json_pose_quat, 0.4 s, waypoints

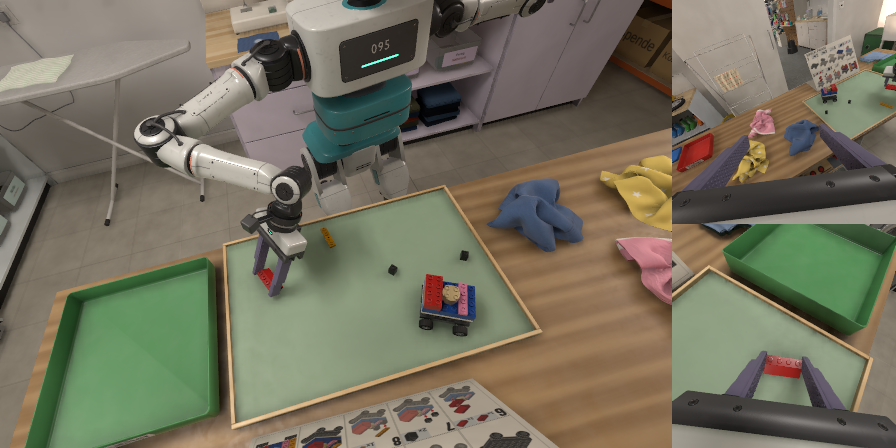R 426 -448 30, 12 -48 -87, -97 -25 0, 62. L 335 368 409, 76 -34 -55, -48 -87 -13, 128. Base. Camera 815 -379 674, -57 18 -80, 41 91 -9
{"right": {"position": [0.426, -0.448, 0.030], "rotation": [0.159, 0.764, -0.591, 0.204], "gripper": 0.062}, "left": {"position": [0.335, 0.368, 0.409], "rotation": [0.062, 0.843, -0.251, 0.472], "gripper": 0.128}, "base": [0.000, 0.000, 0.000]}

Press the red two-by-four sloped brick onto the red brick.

{"right": {"position": [0.437, -0.435, 0.081], "rotation": [0.148, 0.794, -0.551, 0.212], "gripper": 0.052}}
